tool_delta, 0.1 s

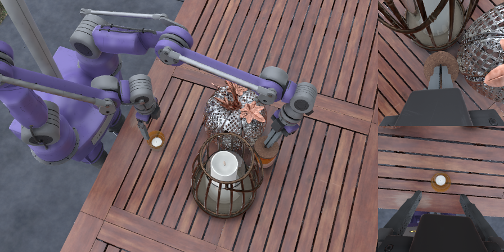R -191 1240 598, 0 100 0, -36 0 -93, 80. L 206 1264 535, -32 92 -20, -52 0 85, 3. Camera 1410, -5 90 43, 100 5 0

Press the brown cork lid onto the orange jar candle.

R499500500 L499500503500500500497
